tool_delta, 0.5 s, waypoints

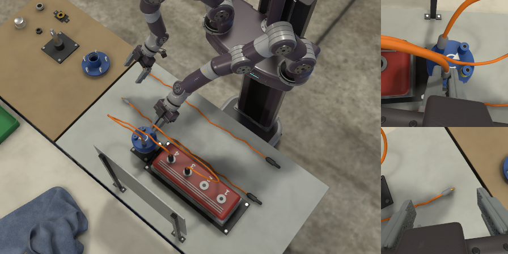R -277 1648 998, -57 74 -36, -54 0 84, 94. L -173 1658 736, -55 72 -43, -63 -2 78, 11. Base. Camera 1852, -1 91 41, 100 1 0

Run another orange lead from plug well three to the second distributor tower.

R500500500 L501499513500500500489
